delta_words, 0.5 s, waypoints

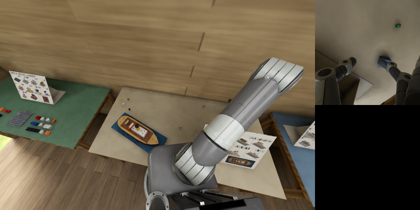R 600 814 433, 3 100 1, 90 -3 43, 57, tips 0 -41 176, 30 125 157, 0 40 178, -30 125 156. Base. Camera 926, 0 82 57, 100 0 0

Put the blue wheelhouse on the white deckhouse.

R right 90 down 36 near 10 cw 8 tipright 1 open 1t500500500i500500500m500500500r500500500 B500500500
